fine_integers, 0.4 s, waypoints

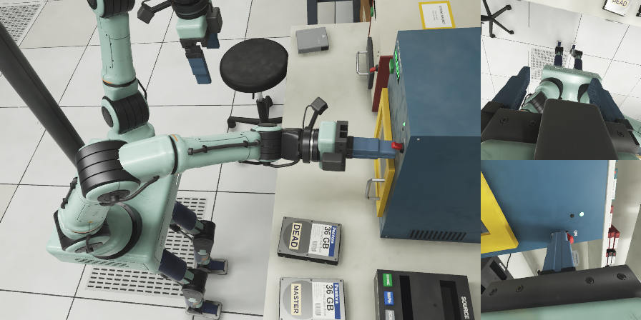R 628 -59 351, 100 -7 2, -2 1 100, 0. L 275 112 422, 0 0 -100, 0 -100 0, 94. Camera 518 -506 981, -21 54 -82, 98 13 -16
62788,-5884,35117,12237,11487,11619,0,27514,11239,42180,31413,18,6,9400

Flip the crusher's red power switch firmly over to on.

56591,-5436,34098,12183,11462,11681,41,27536,11243,42168,31412,16,1,9400
